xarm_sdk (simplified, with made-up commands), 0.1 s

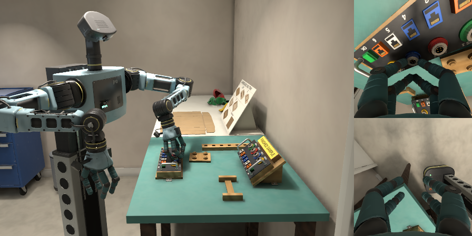R 364 -390 111, 0 0 -100, -99 11 0, 38, tips 18 -27 131, 19 27 131, -19 26 131, -19 -26 131. L 410 66 59, 32 -4 -94, 13 99 0, 17, tips 18 16 130, 19 -18 131, -19 -5 130, -19 5 130. Base. Camera 951 -1045 561, -42 87 -26, 90 43 -3
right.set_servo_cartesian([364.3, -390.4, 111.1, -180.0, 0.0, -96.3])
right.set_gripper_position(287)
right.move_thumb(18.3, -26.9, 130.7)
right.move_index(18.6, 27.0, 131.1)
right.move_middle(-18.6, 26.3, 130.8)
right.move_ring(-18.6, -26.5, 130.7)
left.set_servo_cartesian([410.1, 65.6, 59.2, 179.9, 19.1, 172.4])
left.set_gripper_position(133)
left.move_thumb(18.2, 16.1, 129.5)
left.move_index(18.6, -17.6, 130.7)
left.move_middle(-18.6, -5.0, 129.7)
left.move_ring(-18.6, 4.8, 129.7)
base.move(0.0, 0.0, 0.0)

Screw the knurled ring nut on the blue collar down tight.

right.set_servo_cartesian([364.3, -390.1, 111.2, -179.9, 0.0, -96.3])
right.set_gripper_position(288)
right.move_index(18.6, 27.6, 131.1)
right.move_middle(-18.6, 26.6, 130.8)
right.move_ring(-18.6, -26.3, 130.8)
left.set_servo_cartesian([409.0, 63.2, 58.9, 179.8, 19.0, 164.4])
left.set_gripper_position(0)
left.move_thumb(18.2, -6.6, 117.6)
left.move_index(18.6, 19.0, 108.0)
left.move_middle(-18.6, 27.4, 104.8)
left.move_ring(-18.6, -27.6, 104.8)
base.move(-0.1, 0.0, 0.0)
